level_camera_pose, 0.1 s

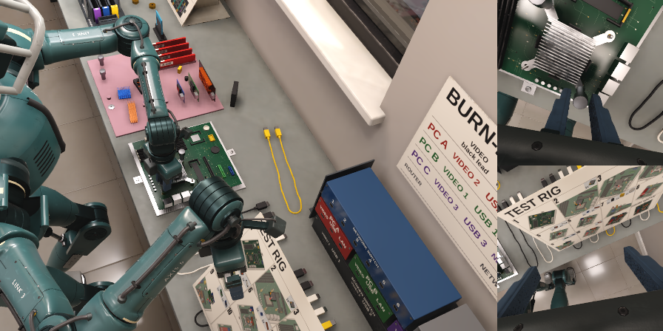R 54 808 382, 17 98 4, 22 0 -98, 110. L -108 1104 745, -1 100 0, 61 1 -80, 25. Base. Camera 1170, 9 80 59, 99 -11 0
R514702346517598504522500402110 L473776436499600500561501420025 B500500500

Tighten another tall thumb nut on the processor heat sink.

R513702346 L473776436500600501581501441000
